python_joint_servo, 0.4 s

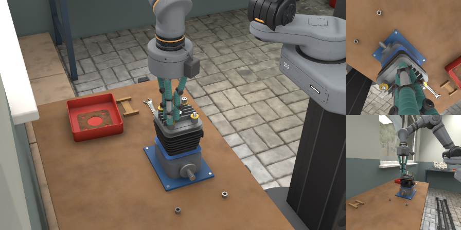R joints 37 -59 29 94 -18 67 -84, 542 52 196, 0 0 -100, 100 -4 0, 12. Torso joints 777. Base. Camera 863 844 852, -30 -74 -61, -92 38 0
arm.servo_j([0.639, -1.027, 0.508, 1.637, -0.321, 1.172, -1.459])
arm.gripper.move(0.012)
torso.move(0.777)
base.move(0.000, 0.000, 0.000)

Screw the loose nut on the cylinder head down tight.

arm.servo_j([0.654, -1.046, 0.515, 1.623, -0.322, 1.180, -0.585])
arm.gripper.move(0.000)
